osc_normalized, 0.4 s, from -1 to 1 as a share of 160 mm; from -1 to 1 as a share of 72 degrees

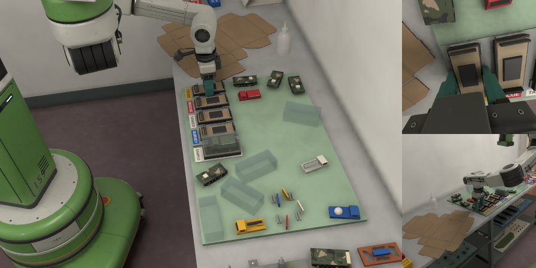R 496 349 30, 0 0 -100, 36 -93 0, 47. Base. Camera 802 -723 935, -22 67 -71, 97 23 -8

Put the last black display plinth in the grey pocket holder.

[0.000, 0.001, -0.006, -0.002, 0.002, 0.000, -0.32, 0.000, 0.000, 0.000]
